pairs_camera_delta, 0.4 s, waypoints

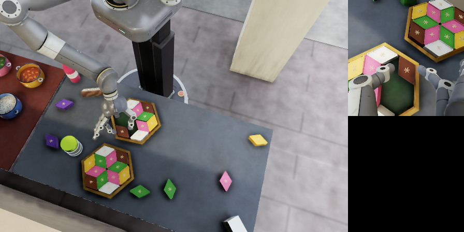R -245 58 1238, 13 80 58, -96 26 -14, 54, tips 0 -40 176, 30 124 158, 0 38 178, -30 121 160. Camera 2034, 2 -40 -92

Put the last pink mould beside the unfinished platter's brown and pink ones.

position x=+68 y=+15 z=-47 rotation rx=-1.8 ry=-0.3 rz=-1.9 grip=+1 thumb thumb_x=+0 thumb_y=+0 thumb_z=+0 index index_x=+0 index_y=+0 index_z=+0 middle middle_x=+0 middle_y=+0 middle_z=+0 ring ring_x=+0 ring_y=+6 ring_z=-4
